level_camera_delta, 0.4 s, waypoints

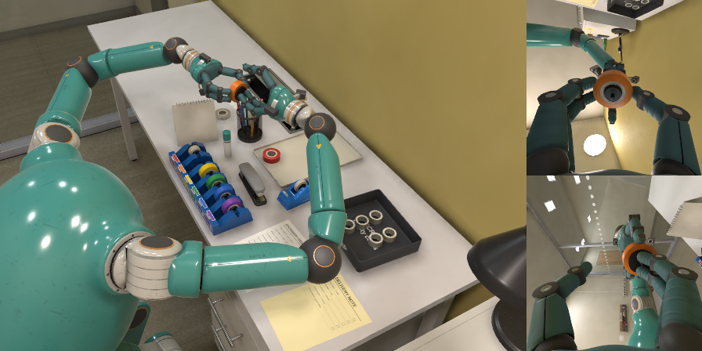R -41 653 1049, -72 -8 69, -8 100 4, 63, tips 0 -40 145, 12 40 146, -12 40 146. L -72 690 1077, 72 10 -68, 69 2 73, 44, tips 0 30 144, 12 -31 146, -12 -31 146. Base. Camera 985, 0 68 74, 100 0 0

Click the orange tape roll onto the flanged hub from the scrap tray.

R508513489503500503503t500500500i500502501m500502502 L506501491500500500485t500455475i500539485m500539485 B500500500
